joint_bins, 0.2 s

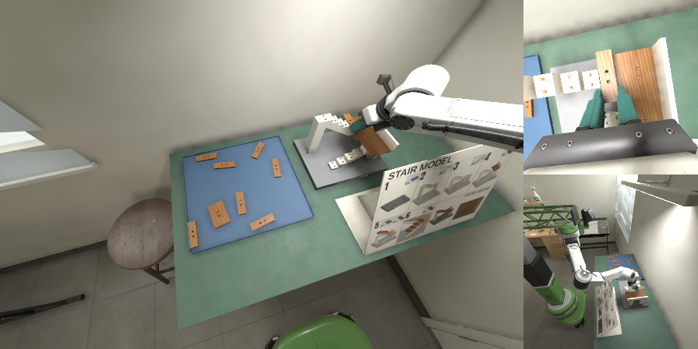R joints 79 83 -112 107 61 -52 -140, 842 -276 153, 41 -1 -91, -2 -100 0, 24. Torso joints 570. Base. Head -17 60. Camera 506 175 614, 48 -15 -87, -29 -96 0

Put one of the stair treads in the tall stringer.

128 127 127 127 127 129 128 43 128 128 128 128 128 128
